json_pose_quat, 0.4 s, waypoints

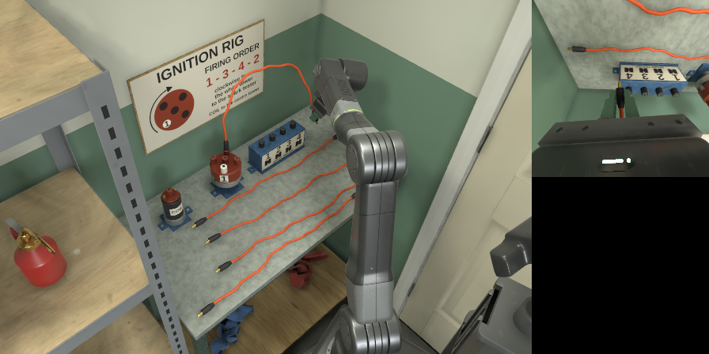R 486 -460 161, 43 -10 -90, 13 99 -5, 13. Camera 3 534 1099, 37 -56 -74, -83 -56 1
{"arm": {"position": [0.486, -0.460, 0.161], "rotation": [0.222, 0.058, 0.973, -0.038], "gripper": 0.013}}

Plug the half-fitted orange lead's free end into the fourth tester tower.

{"arm": {"position": [0.536, -0.449, 0.155], "rotation": [0.342, 0.105, 0.933, -0.039], "gripper": 0.001}}
